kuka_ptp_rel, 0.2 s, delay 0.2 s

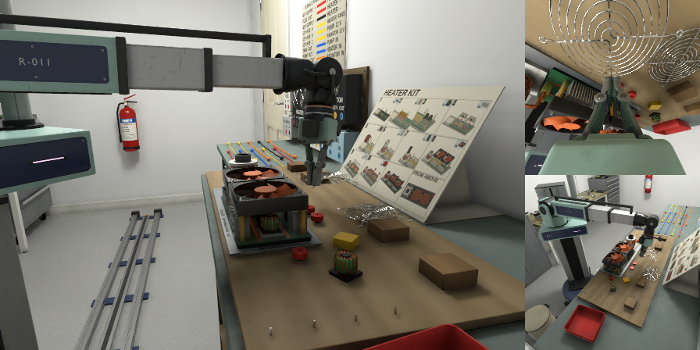R joints -55 87 130 130 -9 -96 -38, 468 540 75, 3 -22 -98, 100 5 2, 0. Torso joints 699. Base. Camera 829 -141 276, -58 78 -24, 81 59 -3

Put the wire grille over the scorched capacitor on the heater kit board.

PTP_REL {A1 0.01, A2 -0.49, A3 1.0, A4 0.9, A5 0.04, A6 0.15, A7 0.02}
GRIP(0.0)
